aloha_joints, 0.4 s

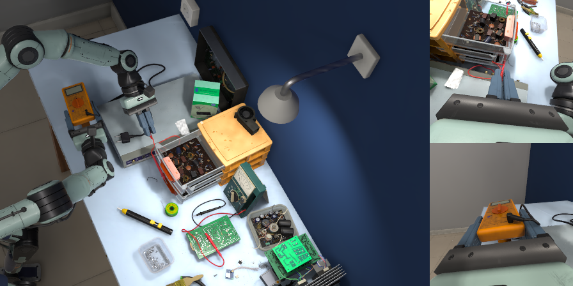R joints -26 76 7 75 85 60 21, 293 344 90, -27 96 -1, 95 27 14, 75. L joints 21 36 2 76 36 56 71, 500 249 123, 33 -64 -69, -90 -45 -1, 7. Torso joints 286. Camera 426 -664 1654, 15 49 -86, 99 -10 12
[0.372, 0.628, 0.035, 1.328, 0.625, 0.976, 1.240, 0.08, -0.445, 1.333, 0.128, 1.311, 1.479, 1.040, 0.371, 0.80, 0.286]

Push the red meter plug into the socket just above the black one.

[0.467, 0.366, 0.052, 1.676, 0.755, 0.847, 1.133, 0.01, -0.444, 1.334, 0.129, 1.311, 1.479, 1.041, 0.370, 0.70, 0.286]
